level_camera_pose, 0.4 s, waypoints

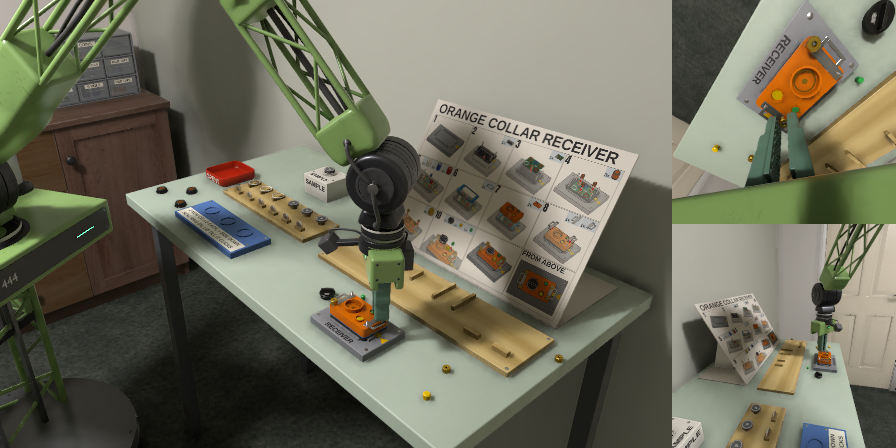R 63 551 746, 0 100 0, -7 0 100, 11. Camera 1410, -1 46 89, 100 1 0
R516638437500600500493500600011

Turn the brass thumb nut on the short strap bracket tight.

R516638437500600500528500596000
